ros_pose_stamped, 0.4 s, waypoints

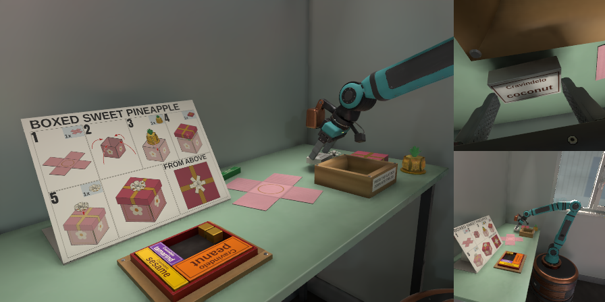R 571 18 58, 52 9 -85, -17 99 0, 82. Camera -58 865 335, 78 -57 -24, -60 -80 -5
pose: {position: {x: 0.5714, y: 0.0179, z: 0.0583}, orientation: {x: -0.080, y: 0.958, z: 0.024, w: 0.273}}
gripper: {position: 0.0816}

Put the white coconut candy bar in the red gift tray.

pose: {position: {x: 0.5581, y: 0.1728, z: 0.0756}, orientation: {x: -0.069, y: 0.959, z: 0.023, w: 0.274}}
gripper: {position: 0.0790}
